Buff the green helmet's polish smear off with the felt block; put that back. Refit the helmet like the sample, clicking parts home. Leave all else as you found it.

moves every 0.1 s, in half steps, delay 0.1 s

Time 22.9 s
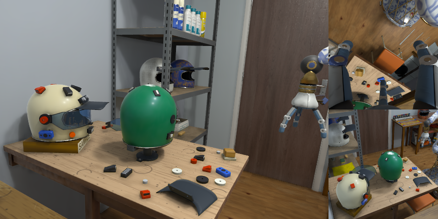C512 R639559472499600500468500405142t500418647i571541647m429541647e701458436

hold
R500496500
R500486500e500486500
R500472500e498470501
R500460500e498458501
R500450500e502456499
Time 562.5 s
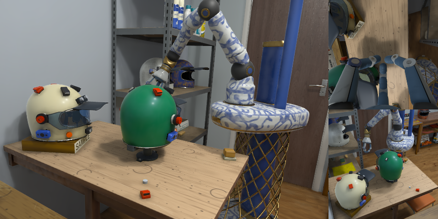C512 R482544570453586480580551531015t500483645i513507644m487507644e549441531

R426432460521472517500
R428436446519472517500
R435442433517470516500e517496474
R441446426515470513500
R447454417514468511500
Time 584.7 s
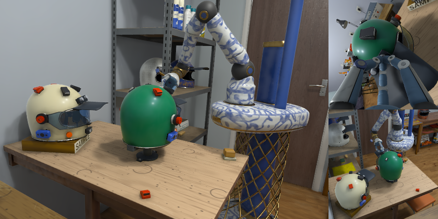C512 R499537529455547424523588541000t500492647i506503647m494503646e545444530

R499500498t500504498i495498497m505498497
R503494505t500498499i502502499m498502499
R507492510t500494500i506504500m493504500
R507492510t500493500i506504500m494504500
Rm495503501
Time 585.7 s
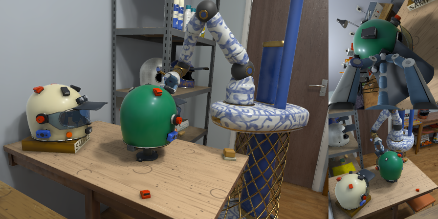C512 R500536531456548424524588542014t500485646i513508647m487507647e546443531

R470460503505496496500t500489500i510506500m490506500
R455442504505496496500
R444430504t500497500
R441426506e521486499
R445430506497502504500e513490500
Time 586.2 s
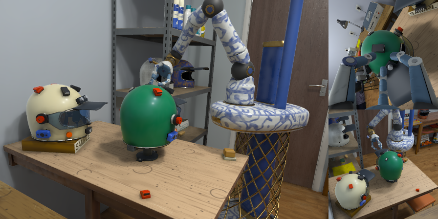C512 R489522532460551424525586545038t500473646i523514647m477513647e553438531

R452436505494504507500e509492505
R465452506494506505500
R478472504497504504500
R489488501499502503500
hold
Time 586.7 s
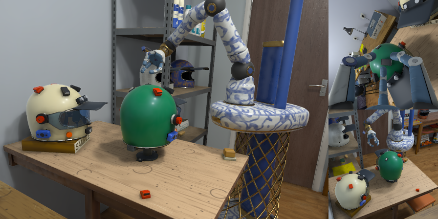C512 R479509533456548424524588542039t500473647i524514647m477514647e555436532

hold
B500499501
B502492511
B506481528
B509471542
B510468545
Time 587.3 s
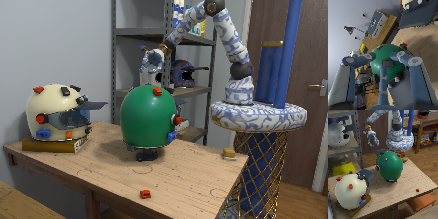C512 R478509531458548423522588542039t500473647i524514647m477514647e554436533

B508474536
B504487519
B506496512
B515497520
B525493534
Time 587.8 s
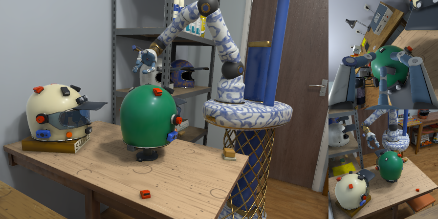C512 R473509524467548418517588544039t500473647i524514647m477514647e548436534

B529491541
B527491539
B519494528
R503498501
hold
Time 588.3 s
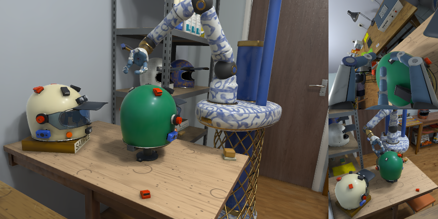C512 R465509503478548415512588546039t500473647i524514647m477514647e539436523

hold
hold
hold
hold
R499498498
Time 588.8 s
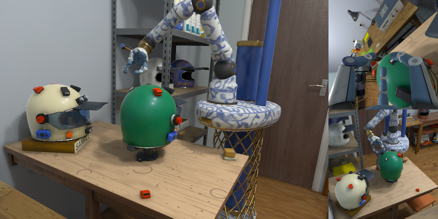C512 R466509503478548415511588546039t500473647i524514647m477514647e539436522

R497492488502494504500
R494486474504488509500
R490478447509476518500
R486474425512466525500
R487484411513460532500
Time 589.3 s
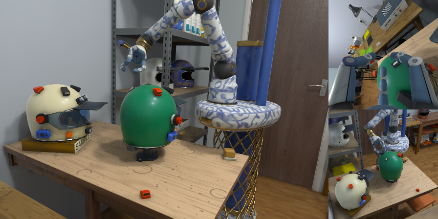C512 R465506497483549415501587550039t500473647i524514647m477514647e540436521

R488498406510458535500
R493514406507458534500e483528459
R496528409508458536500e481534456
R501542413506458537500e482536458
R504550416505458538500e483538459
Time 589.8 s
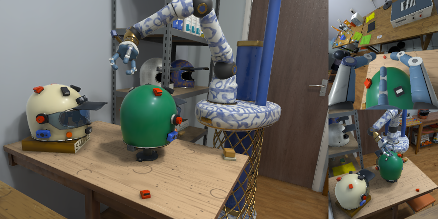C512 R463508472499555417455574550039t500473647i524514647m477514647e537442512

R506558420505460538500e485538459
R510564422506460537500e488540457
R514570427506460537500e491542458
R517576430505458538500e493544457
R519578433505458538500e495544458
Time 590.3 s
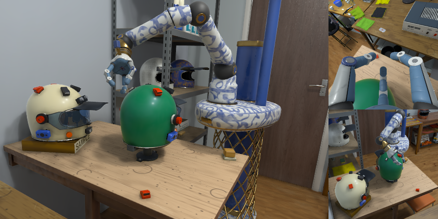C512 R465524451511562422418550528039t500473647i524514647m477514647e533453500

R521582437506460537500e498546459
R525586441506460537500e502548457
R528588447506458537500e504548458
R530590450506458535500e506548462
R533592453506456535500e509550463
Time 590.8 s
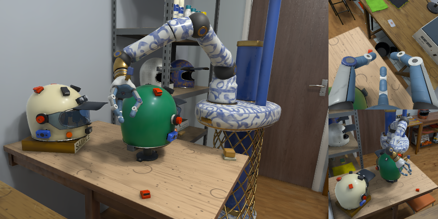C512 R471547434517571431402517494039t500473647i524514647m477514647e532466489

R534592460506456535500e513550463
R538592464505456533500e520552462
R543594469507456532500e519550465
R544592472507454532500e520548468
R544588477506454531500e522546472
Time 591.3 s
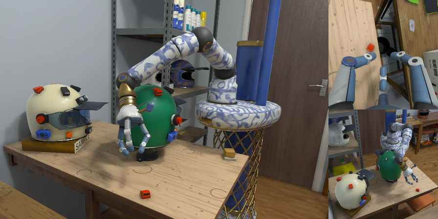C512 R481572424519580443412489455039t500473647i524514647m477514647e535480479

R541582485506458526500e523546474
R532562489505470520500
R522536494502482513500
R511516499501490506500
hold
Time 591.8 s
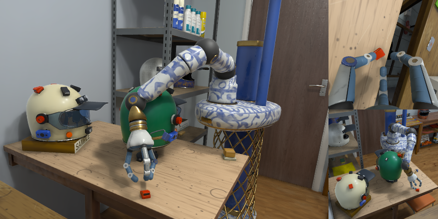C512 R491591420519586452435475429039t500473647i524514647m477514647e540490473

R500500500
hold
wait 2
R500506496499504498500
R503516492499510498500
R505528487500514500500
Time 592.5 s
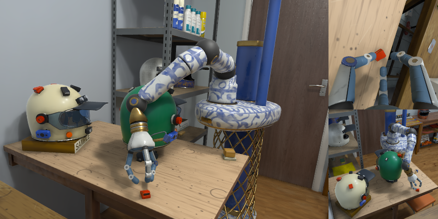C512 R491592419519586452435474428039t500473647i524514647m477514647e540491473

R507536481500514500500
R507534483500508500500
R505524487500504500500
R503514492
R503508496
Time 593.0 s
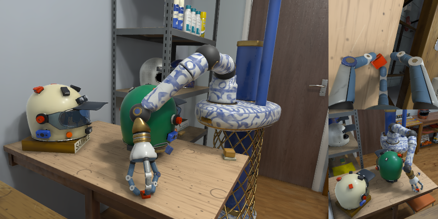C512 R493600415515586451429475434039t500473647i524514647m477514647e541496472

hold
Rm499500500
Rt500498501
hold
Rt500500501i498499500m502498500
R500502500t500506501i493496500m507495500
R500500500t500503501i497498500m502498500
Rt500505498i492495497m508495497
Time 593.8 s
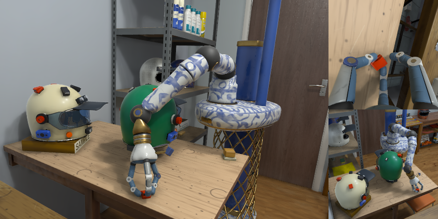C512 R493601415515586451429475434031t500477647i520512647m480512647e541496472

Rt500510495i487493493m514491492
Rt500511494i487492492m515490491
R500498500t500506497i497498498m506493496
Rt500507497i498499499m506491496
Rt500508497m506490496
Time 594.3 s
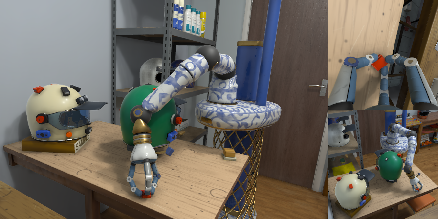C512 R493601415515586451429475434022t500478645i513507642m484513645e541496472

R499496503i497499499
R496490506m506490496
R493474514m506490496
R492460521e504466505
R492460521e508470503
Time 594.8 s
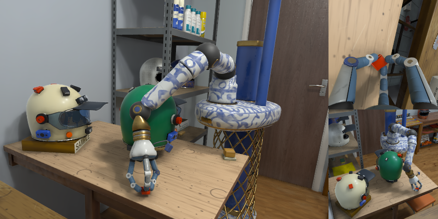C512 R492597417515586451429475434022t500477646i512506642m483512645e541493472

R494470516t500510496i497499499m507489496
R495482509t500509496i498500499m506489496
hold
hold
hold
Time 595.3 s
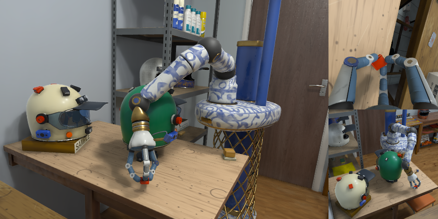C512 R491591420515586451429475434022t500478645i512506642m482511645e542488473

R492490506503506496500
R483474515506516493500
R470452530510528489500
R458434542515540484500
R447422552518548482500t500509496m508488495
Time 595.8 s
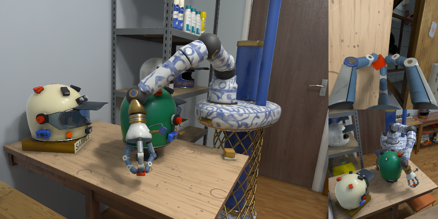C512 R486584425513588454418483445022t500478645i512506642m482511645e542485474

R446420554518550482500t500511495i496498498m510487493e498466514
R448422558516550483500t500512494i495497497m511486492e497472512
R449422560516552483500t500513494i494497497m513486491
R450424562517552485500i495497498
R450424563517552485500i496498498m512485492
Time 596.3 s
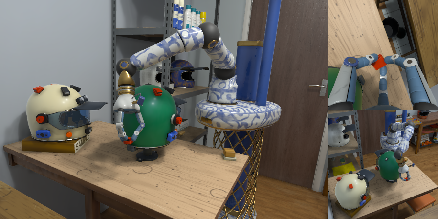C512 R472563440508593463401503487021t500478645i510506641m482510645e540475478

R452426567517554485500
R453428569517554485500
R457430572515552486500e480490518
R459432573516552488500
R464434577518552487500
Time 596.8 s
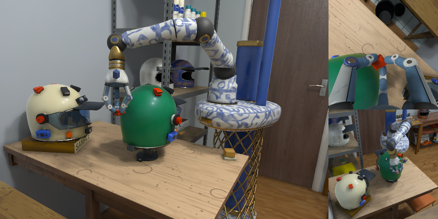C512 R459544459505596474408515537021t500478645i510506642m481510645e536469484

R468434582518554487500
R478438588519552489500
R491442588521550488500t500514494i497498499
R511450583523544487500e496492511
R531462574523536487500e508494498
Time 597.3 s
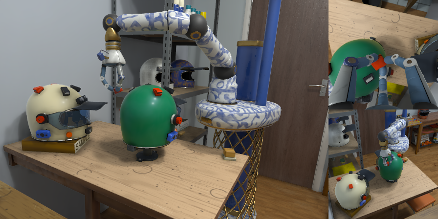C512 R454528482508599489437514577021t500478645i510506642m481510645e530466491

R537480551517524490500
R533492527510512493500
R519498511506504495500
Rt499510496i504502502m508489495
hold
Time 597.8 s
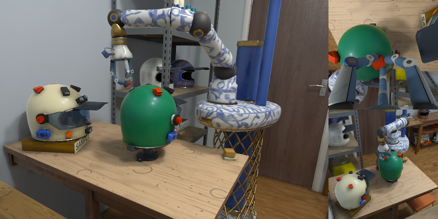C512 R461524492513599498451508587021t500478645i511506642m481510645e533464490

Ri503501501
Rt500508497i499500499m507493496
Rt500506497i500500499m505494497
Rt500506498
hold
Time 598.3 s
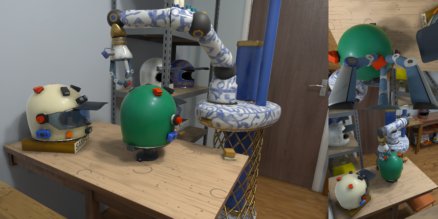C512 R461524492514599498451508587023t500478645i513507643m482511645e533464490

R500500500
R503504501
R506508499
R511512499
R513516500501500502500
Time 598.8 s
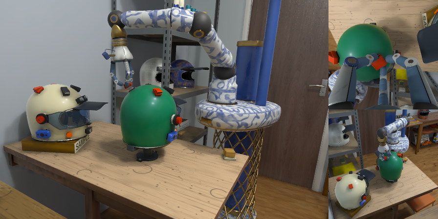C512 R462525492514599498451508587024t500478646i513507643m482511645e534464489

R512514501
R509510500
R505508502
Rt500507497i498499500m507492497
R503506501t500508496i496498498m509491495
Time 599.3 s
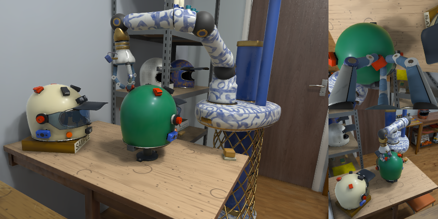C512 R464528492513599498451508587024t500478645i513507643m481511645e537464487

Rt500509496i495497497m511489494
Rt500510496i494497497m513488493
Ri494497497m514486492
Rt499511496i494497497m515485491
hold
R503502501
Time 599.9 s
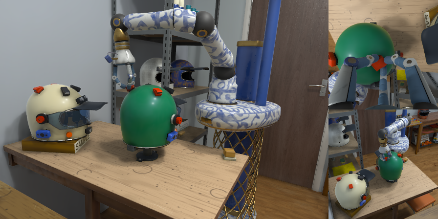C512 R463528492513599498451508587020t500480644i510505641m481511645e536464487

R501502502
R501502502
hold
R504504503t499511495i498500500
hold
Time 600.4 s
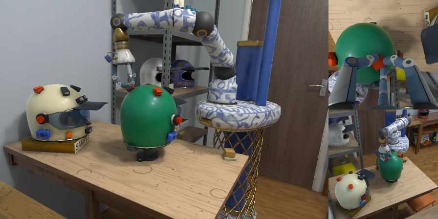C512 R463528492513599498451508587018t500479645i508504640m482511645e536464488

R504506503
hold
Rt499508497i504503503m509488494
Rt499503499i509506505m504492497
Rt500501500i511507505m502494498
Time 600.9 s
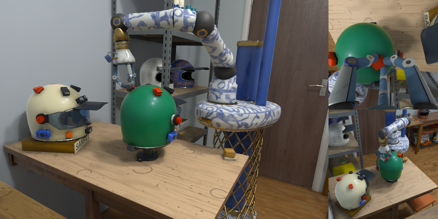C512 R463528492513599498451508587018t500479645i508505641m483511645e536463488

Ri508505504
Rt500503499i501500500m503495498
R503504501
hold
R502502504
R502504504
R504506503t500504500i499499500m505494498
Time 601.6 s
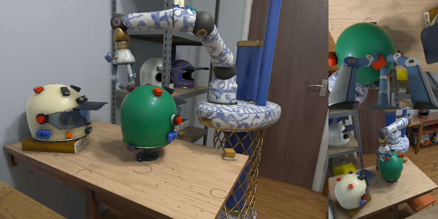C512 R463528492513599498451508587025t500478645i515509644m482511645e536463488

hold
R504506503
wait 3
R502504504
hold
R502504504
hold
R503506505
R504508505
hold
hold
Rt500504499m503495498
R503506505
hold
R501504506
R503506505
hold
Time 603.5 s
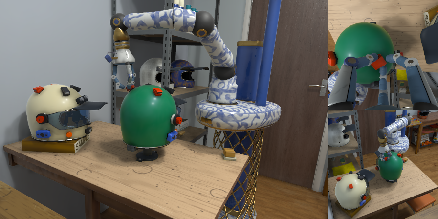C512 R463528493513599498451508587024t500477646i514508644m482510645e536463488

R505508506
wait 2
R503506505t500506498i499499499m503495498
R500502504t500507498i497499499m504494498
R496496502
R493492499t500506498i501501500m502496499
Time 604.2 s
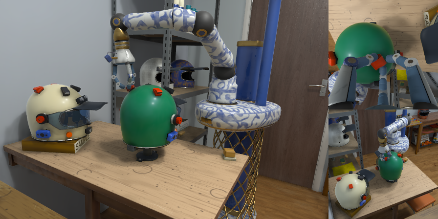C512 R463527493513599498451508587023t500477646i513507643m482510645e536463488

R493490499t500508497i499499500m504495498
R495492498t500509497i498499499m506494497
Ri496498499m508493496
R499498498t500507498i499499500m507493497
Ri499499500
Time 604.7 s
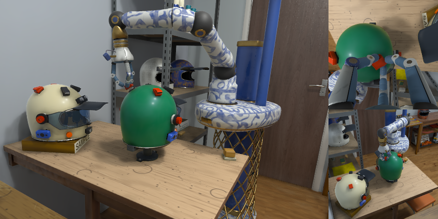C512 R462526492513599499451508587020t500480646i510506643m482511646e535463489

Rt500507497
Rm507491496
hold
hold
R503502501501500502500
R505502502502498504500
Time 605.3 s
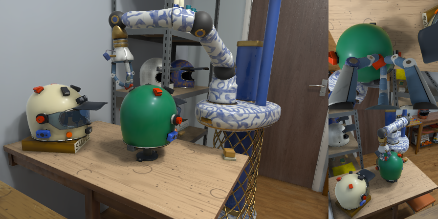C512 R462526492513599499451508587019t500480646i510506643m482511646e535463489

R507504501502496504500
R507508501502498504500
R507508501504498503500
R507510501t500507498i499499500m508490496
R507510501t500508497i497498498m510488494e505508491
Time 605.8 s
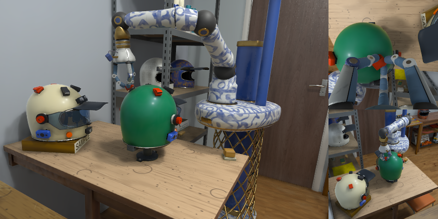C512 R463526492510600500449505586018t500481645i510506643m483512646e538463487

Rt500509497i495498498m511485493e505508491
Rt500510496i493497496m512484492
Rt500511495i492496495m514483490
Rt500512495i490495494m515481489
R507512501i492496496
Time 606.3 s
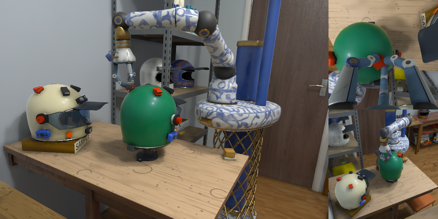C512 R463527492510600501449504586016t500482645i508505642m484513646e538463486

Rm514481490
R507510501i492495496m518487490
R505510502
R504508500
hold
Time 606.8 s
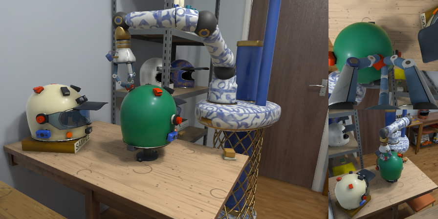C512 R463527492509600501449504586016t500482644i508505642m485513646e538463486

R504510498
hold
R506512499
Ri491495494m515485490
R506512499499500498500
